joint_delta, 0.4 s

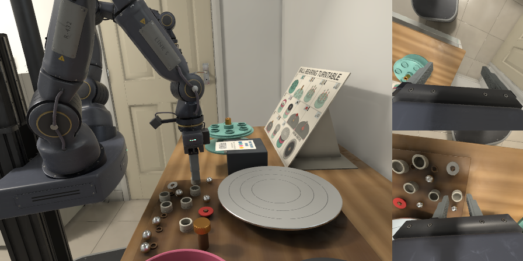R joints -8 27 -17 121 -23 33 19, 377 -246 43, 0 0 -100, 11 99 0, 40. L joints -16 7 -13 98 -19 78 8, 402 263 267, 0 0 -100, 0 100 0, 110. Torso joints 466. Base. Camera 282 -843 329, 17 95 -28, 98 -20 -8

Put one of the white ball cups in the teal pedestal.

R508523496503497472501500 B500500500
